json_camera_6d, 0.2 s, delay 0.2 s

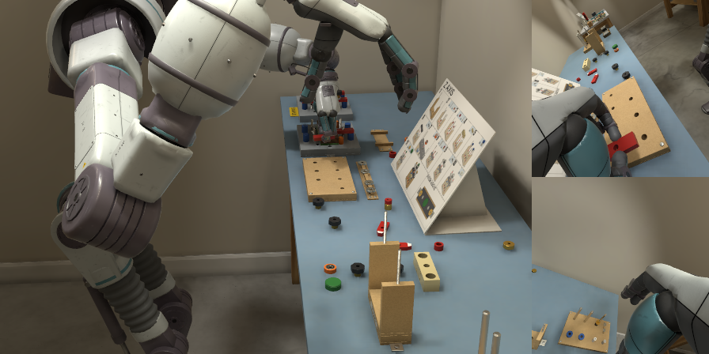R 132 -121 1063, 5 90 43, 97 6 -24, 119, tips 21 -14 152, 30 130 154, 6 130 155. L 176 -112 2155, 3 91 42, -14 -41 90, 7, tips 25 -38 133, 27 -76 135, 9 -55 79. Base. Camera 1696, -3 -91 -42
{"right": {"position": [0.132, -0.121, 1.063], "rotation": [0.243, -0.428, 0.870, 0.969, 0.064, -0.239], "gripper": 0.119, "thumb": [0.021, -0.014, 0.152], "index": [0.030, 0.130, 0.154], "middle": [0.006, 0.130, 0.155]}, "left": {"position": [0.176, -0.112, 2.155], "rotation": [-0.990, 0.086, -0.113, -0.139, -0.412, 0.901], "gripper": 0.007, "thumb": [0.025, -0.038, 0.133], "index": [0.027, -0.076, 0.135], "middle": [0.009, -0.055, 0.079]}, "base": [0.000, 0.000, 0.000]}

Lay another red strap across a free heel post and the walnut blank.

{"right": {"position": [0.132, -0.121, 1.063], "rotation": [0.244, -0.426, 0.871, 0.969, 0.065, -0.239], "gripper": 0.119, "thumb": [0.021, -0.014, 0.152], "index": [0.030, 0.130, 0.154], "middle": [0.006, 0.130, 0.155]}, "left": {"position": [0.156, -0.153, 2.243], "rotation": [-0.998, 0.050, -0.043, -0.060, -0.425, 0.903], "gripper": 0.000, "thumb": [0.025, -0.043, 0.131], "index": [0.028, -0.071, 0.133], "middle": [0.009, -0.055, 0.079]}, "base": [0.000, 0.000, 0.000]}
